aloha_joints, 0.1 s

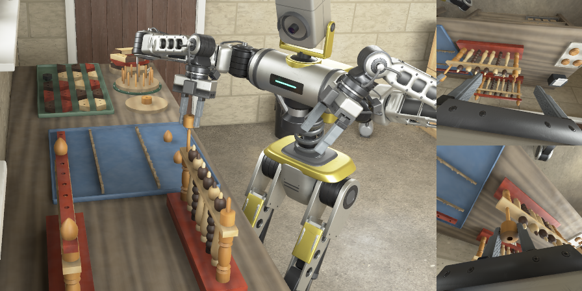R joints 98 49 -74 131 94 -96 62, 355 -138 291, 25 9 -96, -35 94 0, 33. L joints -17 100 52 122 117 -81 4, 367 274 395, 41 -34 -85, 64 77 0, 110. Torso joints 394. Base. Camera 1392 913 918, -67 -61 -43, -69 72 6
[-0.288, 1.750, 0.906, 2.122, 2.035, -1.417, 0.062, 1.00, 1.705, 0.851, -1.289, 2.280, 1.648, -1.678, 1.085, 0.30, 0.394, 0.000, 0.000, 0.000]

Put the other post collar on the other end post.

[-0.288, 1.750, 0.906, 2.122, 2.035, -1.417, 0.062, 1.00, 1.683, 0.857, -1.303, 2.294, 1.619, -1.663, 1.089, 0.00, 0.394, 0.000, 0.000, 0.000]
